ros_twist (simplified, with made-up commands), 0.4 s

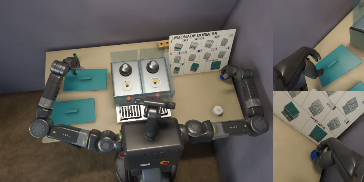R 469 -578 43, -7 0 -100, 100 1 -7, 20, tips 15 30 124, 24 66 126, 6 64 125, -10 41 60, -22 40 54. L 546 383 199, -5 1 -100, -98 17 6, 34, tips 15 -23 124, 23 -71 125, 6 -71 125, -10 -40 66, -21 -39 59. Base. Camera -74 98 1343, 36 -5 -93, -12 -99 1

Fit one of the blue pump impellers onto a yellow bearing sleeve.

right_twist: {linear: {x: 0.001, y: 0.001, z: 0.006}, angular: {x: 0.00, y: 0.00, z: 0.00}}
right_gripper: {position: 0.005}
right_thumb: {thumb_x: 0.000, thumb_y: 0.003, thumb_z: 0.000}
right_index: {index_x: 0.000, index_y: 0.000, index_z: 0.000}
right_middle: {middle_x: 0.000, middle_y: 0.000, middle_z: 0.000}
right_ring: {ring_x: 0.000, ring_y: 0.001, ring_z: -0.003}
right_little: {little_x: -0.001, little_y: 0.000, little_z: -0.004}
left_twist: {linear: {x: 0.078, y: 0.184, z: -0.127}, angular: {x: 0.01, y: 0.02, z: 0.16}}
left_gripper: {position: 0.034}
left_thumb: {thumb_x: 0.000, thumb_y: 0.000, thumb_z: 0.000}
left_index: {index_x: 0.000, index_y: 0.000, index_z: 0.000}
left_middle: {middle_x: 0.000, middle_y: 0.000, middle_z: 0.000}
left_ring: {ring_x: 0.000, ring_y: 0.000, ring_z: 0.000}
left_little: {little_x: 0.000, little_y: 0.000, little_z: 0.000}
cmd_vel: {linear: {x: 0.000, y: 0.000}, angular: {z: 0.000}}
